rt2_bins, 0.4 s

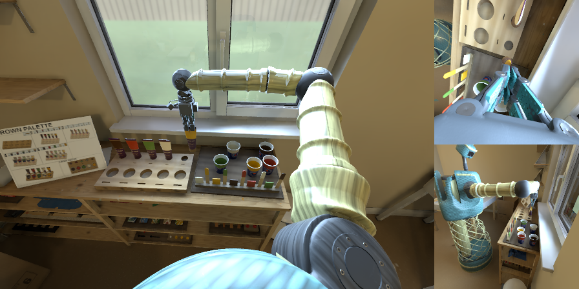R 737 -341 256, 0 0 -100, 78 -62 0, 2. Base. Head -37 42. Camera 117 -51 741, 60 -44 -67, -60 -80 0

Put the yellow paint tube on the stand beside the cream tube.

0 148 161 100 127 128 127 255 128 128 128 128 128
